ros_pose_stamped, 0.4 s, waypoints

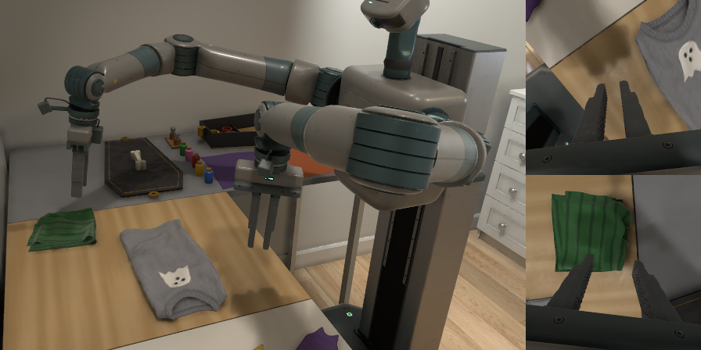R 755 -260 859, 15 0 -99, -24 -97 -4, 56. L 439 130 873, 9 0 -100, 91 -42 8, 20. Base. Camera 804 915 1423, -38 -82 -42, -92 40 6
right_pose: {position: {x: 0.7550, y: -0.2599, z: 0.8592}, orientation: {x: -0.990, y: 0.123, z: -0.072, w: 0.011}}
right_gripper: {position: 0.0564}
left_pose: {position: {x: 0.4391, y: 0.1296, z: 0.8730}, orientation: {x: 0.841, y: 0.539, z: 0.037, w: 0.023}}
left_gripper: {position: 0.0198}
base: {forward: 0.0000, left: 0.0000, turn_left: 0.000}

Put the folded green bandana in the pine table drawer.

right_pose: {position: {x: 0.8039, y: -0.2716, z: 0.8326}, orientation: {x: -0.998, y: -0.003, z: -0.064, w: 0.002}}
left_pose: {position: {x: 0.4391, y: 0.1297, z: 0.8730}, orientation: {x: 0.841, y: 0.539, z: 0.036, w: 0.023}}
